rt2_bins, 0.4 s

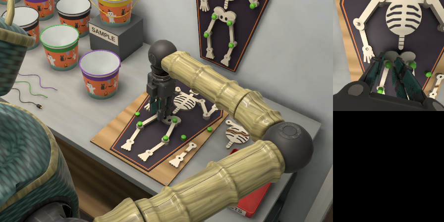R 652 114 44, 0 0 -100, -9 -100 0, 28. Camera -102 -589 1057, 53 47 -70, 70 -71 5

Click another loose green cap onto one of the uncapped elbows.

0 135 134 143 128 130 128 190
